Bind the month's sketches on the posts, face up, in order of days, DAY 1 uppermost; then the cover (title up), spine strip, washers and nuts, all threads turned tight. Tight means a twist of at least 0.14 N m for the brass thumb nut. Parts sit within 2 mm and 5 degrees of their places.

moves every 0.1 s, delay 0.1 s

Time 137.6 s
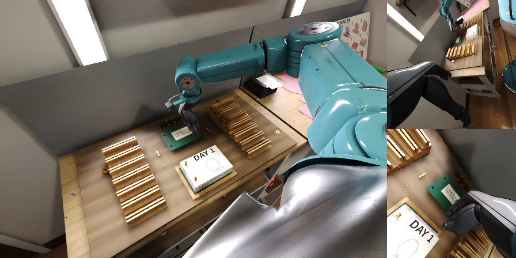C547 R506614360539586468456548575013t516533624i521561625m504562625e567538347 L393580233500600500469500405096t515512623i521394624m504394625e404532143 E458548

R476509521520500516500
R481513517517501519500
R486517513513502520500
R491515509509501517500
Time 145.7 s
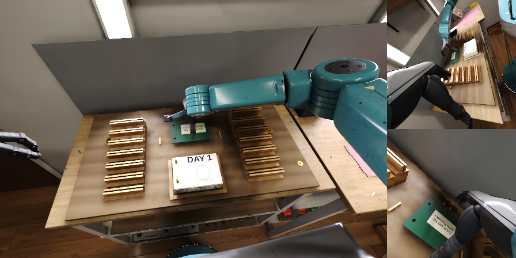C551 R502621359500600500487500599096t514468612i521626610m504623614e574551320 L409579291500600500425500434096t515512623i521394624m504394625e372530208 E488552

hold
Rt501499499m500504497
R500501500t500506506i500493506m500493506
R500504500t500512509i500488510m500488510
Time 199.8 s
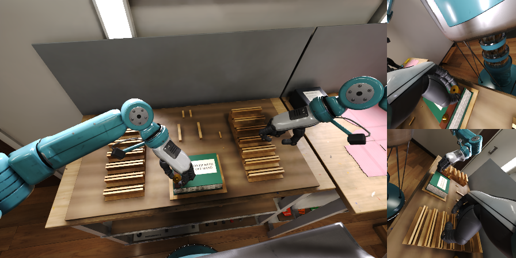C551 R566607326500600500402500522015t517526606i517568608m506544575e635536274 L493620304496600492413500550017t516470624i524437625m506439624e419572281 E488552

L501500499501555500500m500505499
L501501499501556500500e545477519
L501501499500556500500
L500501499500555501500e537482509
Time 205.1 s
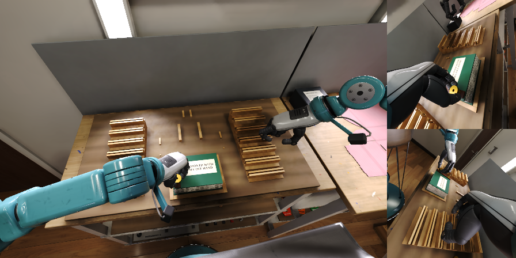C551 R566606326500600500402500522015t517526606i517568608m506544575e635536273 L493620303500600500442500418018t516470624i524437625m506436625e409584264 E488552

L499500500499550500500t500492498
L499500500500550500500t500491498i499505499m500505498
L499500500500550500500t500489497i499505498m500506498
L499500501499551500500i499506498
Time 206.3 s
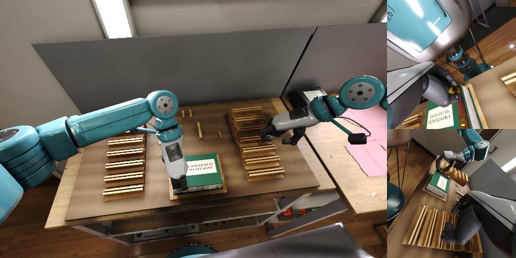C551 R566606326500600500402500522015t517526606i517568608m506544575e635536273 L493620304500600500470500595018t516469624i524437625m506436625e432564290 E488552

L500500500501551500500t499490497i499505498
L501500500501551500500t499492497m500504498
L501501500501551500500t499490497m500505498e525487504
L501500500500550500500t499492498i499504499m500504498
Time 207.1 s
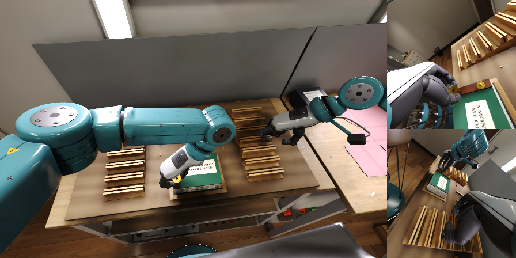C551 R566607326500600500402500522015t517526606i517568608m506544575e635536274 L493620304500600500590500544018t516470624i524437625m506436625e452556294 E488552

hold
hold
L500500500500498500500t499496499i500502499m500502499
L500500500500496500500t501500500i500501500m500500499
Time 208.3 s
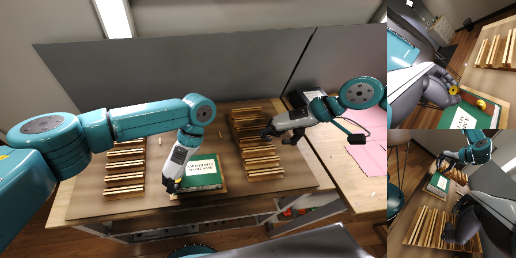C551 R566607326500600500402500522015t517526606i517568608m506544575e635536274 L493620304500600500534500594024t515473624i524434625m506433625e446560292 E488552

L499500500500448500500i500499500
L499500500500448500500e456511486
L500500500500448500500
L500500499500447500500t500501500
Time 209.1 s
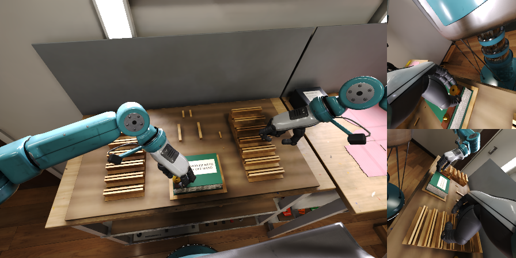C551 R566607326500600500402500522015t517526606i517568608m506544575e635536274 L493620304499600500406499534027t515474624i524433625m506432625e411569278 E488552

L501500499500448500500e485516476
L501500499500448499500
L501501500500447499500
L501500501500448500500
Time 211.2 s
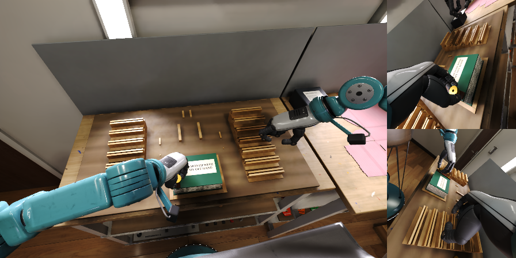C551 R566607326500600500402500522015t517526606i517568608m506544575e635536274 L493620303500600500450500413019t515471624i524438626m506435625e411587263 E488552

L499501500499545500500t499495498i499503499
L499500500499550500500t499494498i499504499m500504499
L499500501500551500500t499492497m500504498
L499500501500551500500t499491498i500505499m500505498
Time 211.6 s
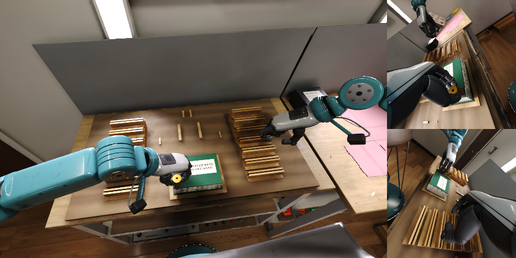C551 R566607326500600500402500522015t517526606i517568608m506544575e635536274 L493620303499600500409499458018t516469624i523437625m506436625e404576268 E488552

L500500501500551500500t498490497i500506498m500506498
L500500501499551500500
L500500501499551500500i499505498
L500500501500551500500
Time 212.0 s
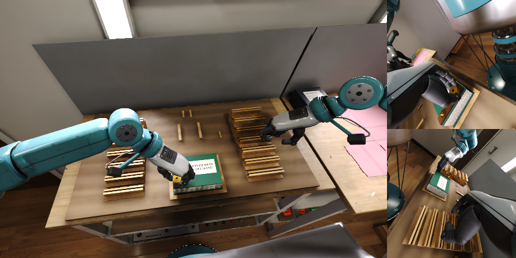C551 R566607326500600500402500522015t517526606i517568608m506544575e635536274 L493620304499600500405499531017t516469624i524438625m506436625e410568278 E488552

L501500501500552500500
L501500501500552500500
L501500501500552501500
L501500500500552501500
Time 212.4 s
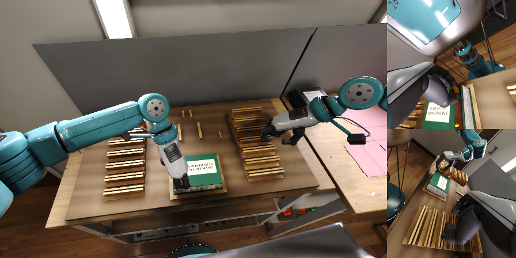C551 R566607326500600500402500522015t517526606i517568608m506544575e635536274 L493620304501600501452500588017t516469624i524438625m507436625e427565288 E488552

L502500500500552501500e542486512
L502500500500551501500
L501500500501551501500
L501500500501552501500
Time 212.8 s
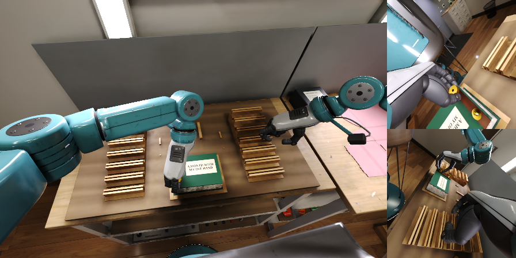C551 R566607326500600500402500522015t517526606i517568608m506544575e635536273 L493620304501600500525500597017t516469624i524438625m506436625e444560293 E488552

L502500499500551501500e521488503
L501500499500545501500
L501500499500537501500e507500499
L501500499501522501500
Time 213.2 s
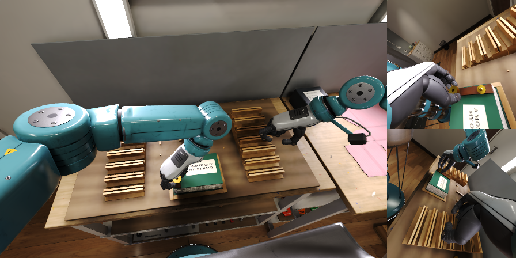C551 R566606326500600500402500522015t517526606i517568608m506544575e635536273 L493620304501600500583500556017t516469624i524438625m506436625e452555294 E488552

L500500499501508500500
L500500500500502500500t497492498i499503500m500505498
Lt497494499i500502500m500503499
hold
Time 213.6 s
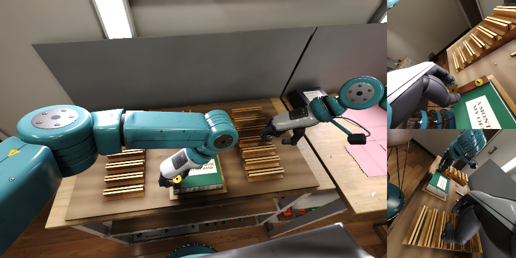C551 R566607326500600500402500522015t517526606i517568608m506544575e635536274 L493620304500600500592500538017t516469624i524438625m506436625e452557293 E488552

Lt499495499
L500500499500498500500t500498500i499500500m500501500
L500500499500496500500t500500499i499499500m500499500
L500500500500492500500t500501500i500498500
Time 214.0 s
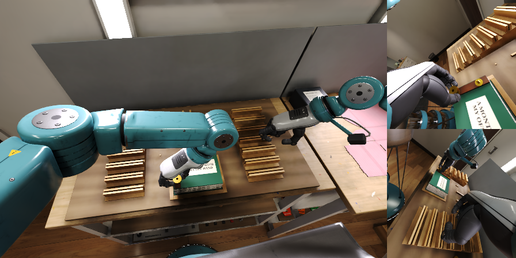C551 R566607326500600500402500522015t517526606i517568608m506544575e635536274 L493620304500600500592500539018t515470624i524438625m507436625e452557293 E488552

L500500500500485500500t500502500i500498500m500498500
L500500500500469500500t500502500i500497500m500498500
L500500500500454500500i500498500
L499501500500447500500e482504499
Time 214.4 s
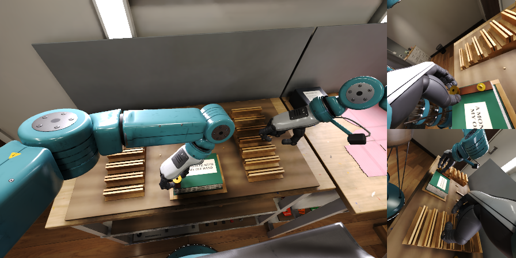C551 R566607326500600500402500522015t517526606i517568608m506544575e635536274 L493620304500600500579500562023t515472624i524435625m507433626e451559293 E488552

L499501500500446500500i500498500
L499500501500445500500e467506497
L499500500500445500500t500501500
L499499500500446500500
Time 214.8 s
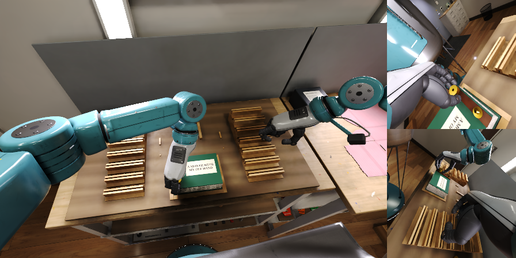C551 R566607326500600500402500522015t517526606i517568608m506544575e635536274 L493621304500600500510500599025t515473624i524433625m507433626e441562292 E488552

L499500499500446500500
L500500499500445500500
L500500500500445500500
L499500500500446500500
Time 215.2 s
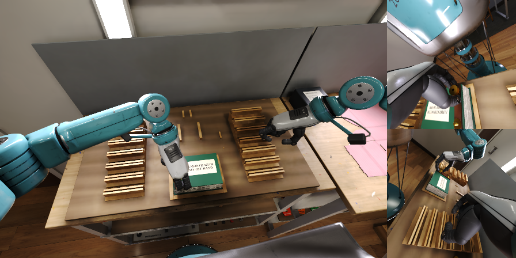C551 R566607326500600500402500522015t517526606i517568608m506544575e635536274 L493620304499600500434499575026t515474624i524432625m507433626e422567285 E488552

L499500499500446499500
L500500498500446499500
L501500499500448499500
L501500499500453499500
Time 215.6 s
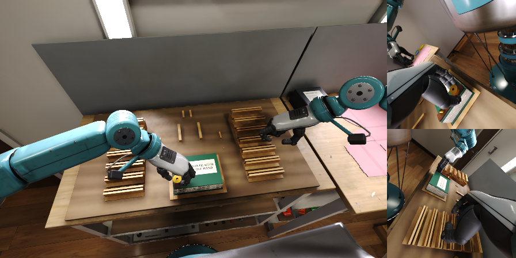C551 R566607326500600500402500522015t517526606i517568608m506544575e635536274 L493620304499600500400499504027t515474624i524432625m507432626e406571274 E488552

L501500500500460499500
L500499501500475500500
L500500501500490500500
hold
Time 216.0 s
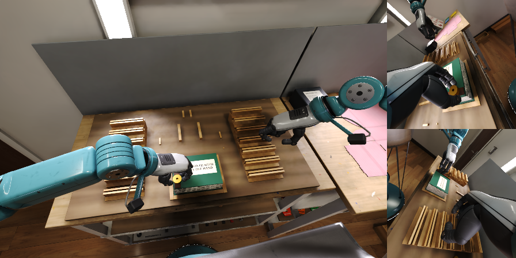C551 R566607326500600500402500522015t517526606i517568608m506544575e635536274 L493620303500600500413500450027t515474624i524432625m507432626e404577267 E488552

L500500500
Lt500499501i500502500m500503500
L500500500500501500500t500496501i500505500m500506500
L500500500500502500500t500495500i500505500
L500500500500502500500t500494500i500505500m500501500
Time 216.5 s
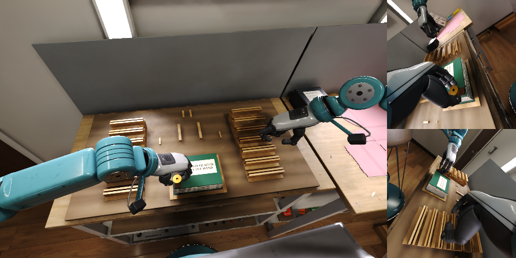C551 R566607326500600500402500522015t517526606i517568608m506544575e635536274 L493620303500600500414500449024t515473625i524434625m507435626e404578267 E488552

L500501499500503500500t500497499i500501500m500502499
L500501499500504500500t501492498i499503499m499505498
L500500500500506500500t501490497i499504498m499507497
L500500500499513500500i499505498
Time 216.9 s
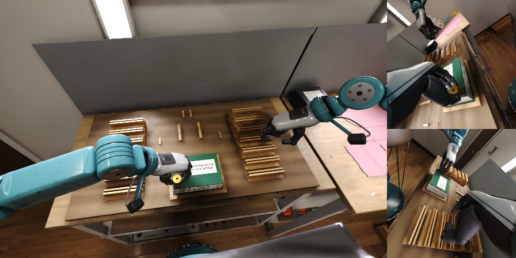C551 R566607326500600500402500522015t517526606i517568608m506544575e635536274 L493620303500600501412500453019t515470625i524436626m507436626e404577267 E488552

L500500500500521500500
L500500500500534501500
L499500500500545501500
L499500500500551500500
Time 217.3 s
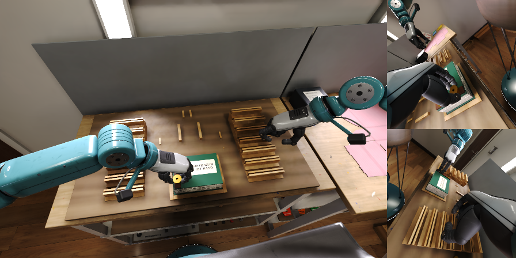C551 R566607326500600500402500522015t517526606i517568608m506544575e635536274 L493620303499600500401499483018t516469624i524437625m506437625e404572272 E488552

L499500500500553500500t500489497i499506499m500507498
L500500500499553500500t499488497m500508498
L500500500499553500500t499487496i499507498m500508497
L500500500500553500500
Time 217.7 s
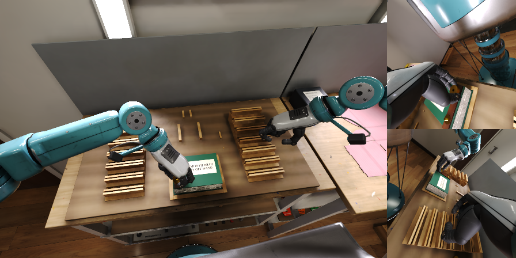C551 R566607326500600500402500522015t517526606i517568608m506544575e635536274 L493620304499600500417500556018t516469624i524437625m506437626e416567282 E488552

L500500501501553500500
L500500501500553500500t500491497i500504499m501506498
L500500501500553500500
L500500500501553500500t499490497i499504499e538486509
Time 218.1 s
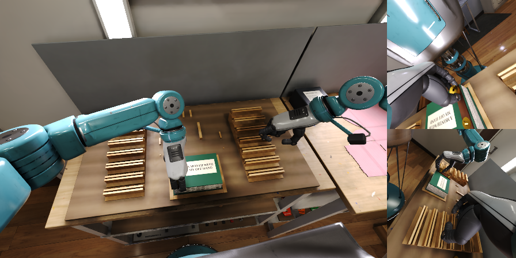C551 R566607326500600500402500522015t517526606i517568608m506544575e635536274 L493620304500600500482500598017t515470624i524437625m506437625e435564290 E488552

L500500500501553500500
L500500501500552500500
L501500501500551500500
L501500500501547500500e513488504
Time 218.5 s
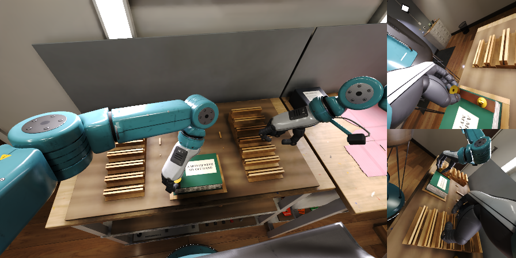C551 R566607326500600500402500522015t517526606i517568608m506544575e635536274 L493621304501600500557500582018t515470624i524437625m507436626e449559293 E488552

L501500499500539500500
L501500500500523500500e503498500
L500500500500509500500t500491498
Lt500490498
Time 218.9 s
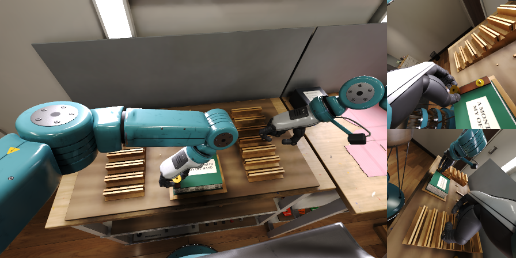C551 R566607326500600500402500522015t517526606i517568608m506544575e635536274 L493620304500600500592500539018t515470624i524437625m507436626e453556294 E488552

Lt500490498
L501500500500499500500t500492498i500503499m499505498
L501500500500498500500t500497499i500501499m500502499
L500500500500496500500t500501500i500499500m500499500
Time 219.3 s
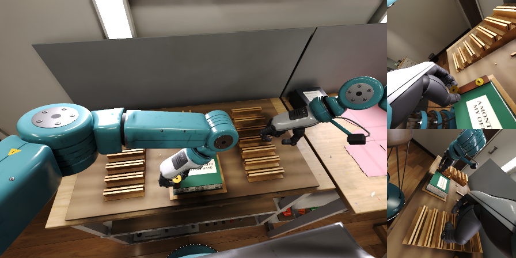C551 R566607326500600500402500522015t517526606i517568608m506544575e635536274 L493620304500600500592500538018t515470624i524437625m507436626e453556294 E488552

L500500500500492500500t500502500
L500500500500487500500t500502500i500498500m500498500
L500501500500472500500t500503500i500498500m500498500
L500501500500456500500i500497500m500497500
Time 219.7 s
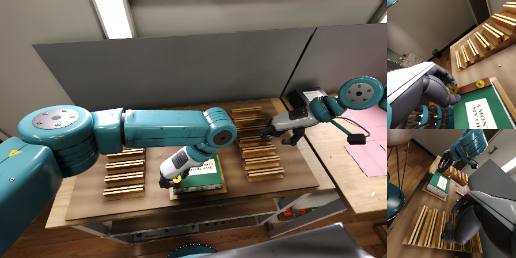C551 R566607326500600500402500522015t517526606i517568608m506544575e635536274 L493620304500600500587500549022t515472625i524435625m507434626e452557293 E488552

L499500500500448500500i499498500
L499500500500447500500e475503500
L499500500500447500500i500499500m500500499
L499499500500447500500e462504496
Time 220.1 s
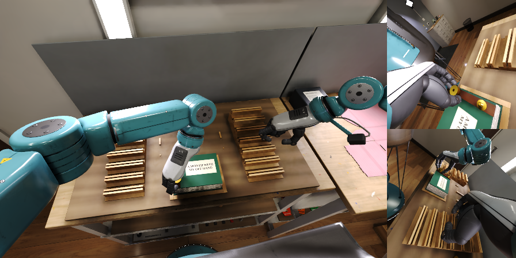C551 R566607326500600500402500522015t517526606i517568608m506544575e635536274 L493621304500600500534500594027t514474624i523433625m507432626e446561292 E488552

L499500500500447500500t501500500
L499500500500446500500
L500500499500446499500
L500500499500447500500
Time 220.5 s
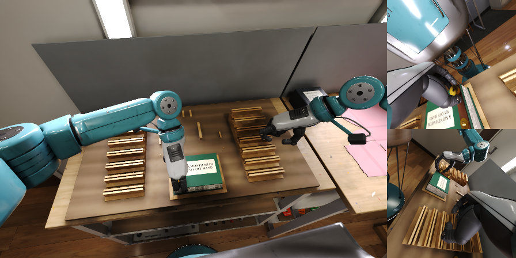C551 R566606326500600500402500522015t517526606i517568608m506544575e635536273 L493620304499600500456500590027t515474625i524432625m507432625e428564289 E488552

L500500499500447500500
L500500499500447500500
L500500499500448499500
L500500499500449499500
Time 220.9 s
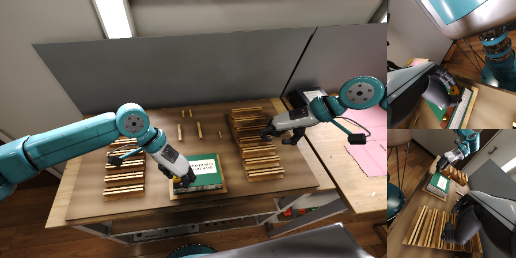C551 R566607326500600500402500522015t517526606i517568608m506544575e635536273 L493620304499600500405499531027t515474625i524432625m507432625e410568278 E488552

L500500499500453499500
L501500499500460500500
L501500500500474500500
hold
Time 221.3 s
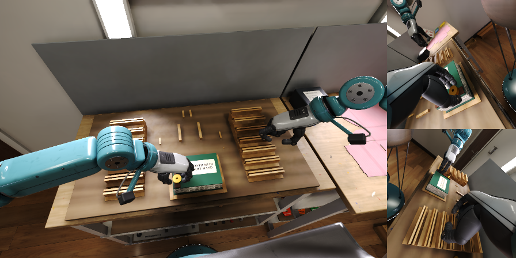C551 R566607326500600500402500522015t517526606i517568608m506544575e635536274 L493620303499600500407499464027t515474625i524432625m507432625e403573270 E488552

L500500501500498500500
hold
Lt500498500i500501500m500501500
Lt500495500i500505500m500505500
L500500500500501500500t500495500
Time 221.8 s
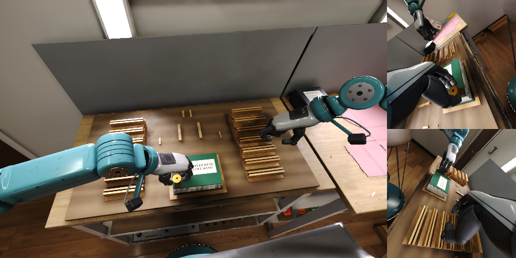C551 R566607326500600500402500522015t517526606i517568608m506544575e635536274 L493620303500600500410500456026t515473625i524433625m507433625e403574269 E488552

L499500500500502500500t500495500i500505500m500505500
L499500500500503500500t500500499i500505500m500499500
L500500500500504500500t500501500i500505500
L500501500500505500500t500494499i499501500m499504499
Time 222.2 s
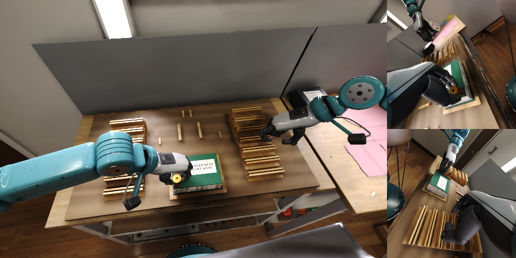C551 R566607326500600500402500522015t517526606i517568608m506544575e635536274 L493620303500600500409500459020t515471625i524438626m507434626e403574269 E488552

L500500500500511500500t500489497i499502498m499506498
L499500500500519500500t500492498i499501499m500504499
L499500501500532500500t500492498i500503499m500504499
L500500501500544500500t500492498i499504499m500505498e514488519
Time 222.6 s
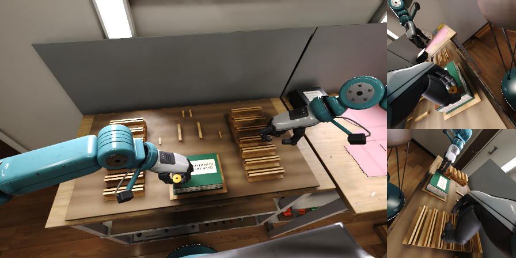C551 R566606326500600500402500522015t517526606i517568608m506544575e635536274 L493620303500600500402500480018t516469624i524437625m506435625e403571271 E488552

L500500501500550500500t499491498i499505499m500506498
L500500501500552500500t499489497i499505498
L501500501500552500500t499488496i499506498m500506498
L501500501500552500500t499487496
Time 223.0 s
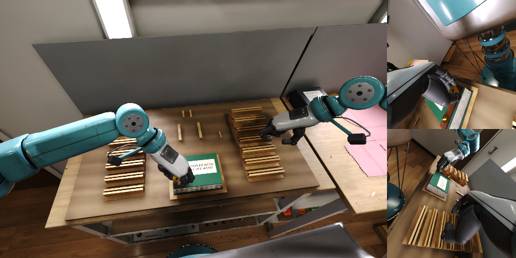C551 R566607326500600500402500522015t517526606i517568608m506544575e635536274 L493620303500600500414500551017t517469624i524438625m506436625e412567280 E488552

L501500501500552500500t498487496
L501500500500552501500
L501500500500552501500e546487516
L501500500500552501500
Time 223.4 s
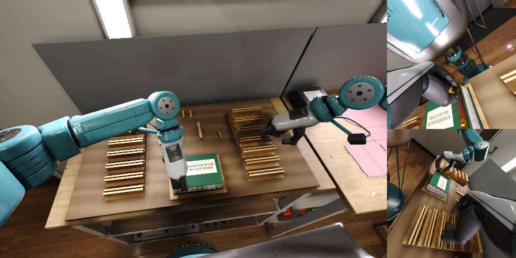C551 R566607326500600500402500522015t517526606i517568608m506544575e635536274 L493620304501600500473500596017t517469624i524438625m506436625e430564289 E488552

L501500500501552501500
L501500500501552501500
L501500500501553501500e528488504
L501500499501552501500
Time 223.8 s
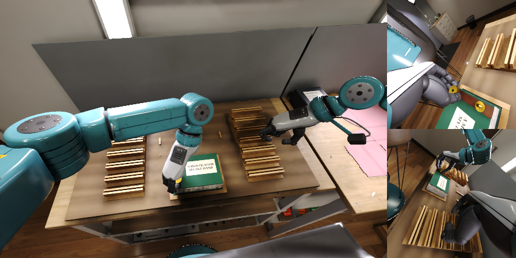C551 R566607326500600500402500522015t517526606i517568608m506544575e635536274 L493621304501600500547500588017t517469624i524438625m506436625e446559293 E488552

L501500499500547501500
L501500499500540501500e506499499
L500500499500526500500t497488496
hold
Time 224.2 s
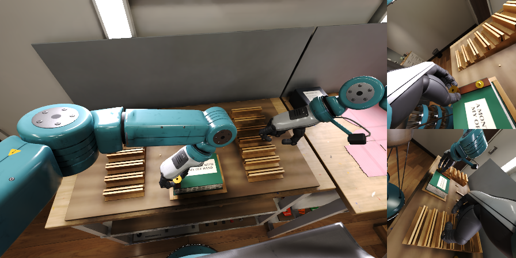C551 R566607326500600500402500522015t517526606i517568608m506544575e635536273 L493620304500600499591500542017t516469624i524438625m506436625e453556294 E488552

hold
L500500499501499500500t498489497i500504499
L500500499501496500500t499495499i500502499m500502499
L500500499501492500500t501500500i500499500m500499500
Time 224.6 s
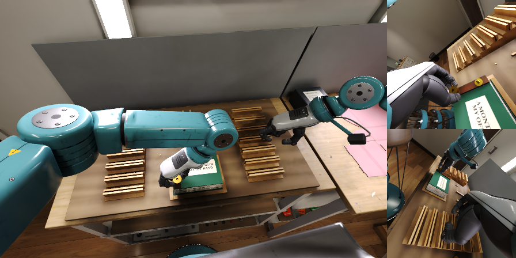C551 R566607326500600500402500522015t517526606i517568608m506544575e635536273 L493621304501600499592500540017t516469624i524438625m506436625e453556294 E488552

L500500499501485501500t500501500
L500500499500470500500t500502500i500498500m500498500
L500500500500455500500t500502500i500497500m500498500
L499501500500447500500t500502500i499497500m500497500e482507498
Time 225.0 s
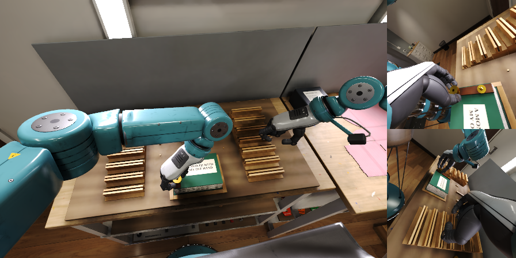C551 R566607326500600500402500522015t517526606i517568608m506544575e635536274 L493620304500600500573500568022t516472624i524436625m506434626e451558293 E488552

L499501500500445500500t501502500m500498500e474502500
L499500500500446500500
L499500500500446500500t500501500i500499500
L499500500500446500500e456511489
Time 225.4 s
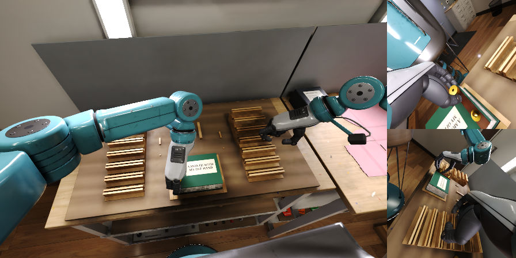C551 R566606326500600500402500522015t517526606i517568608m506544575e635536273 L493620303500600500501500600026t516474624i523434625m506432626e441561292 E488552

L499500500500446500500
L500499500500446500500t499500500
L499500499500446500500
L499500499500446499500
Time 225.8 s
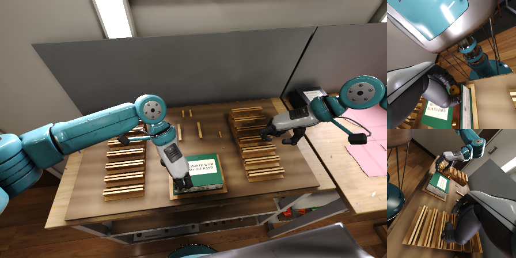C551 R566606326500600500402500522015t517526606i517568608m506544575e635536273 L493620304499600500428499569027t516474624i523433625m506432626e422566286 E488552

L500500499500446499500
L500500499500447500500i501499500
L501500499500449500500e479512475
L501500499500453499500
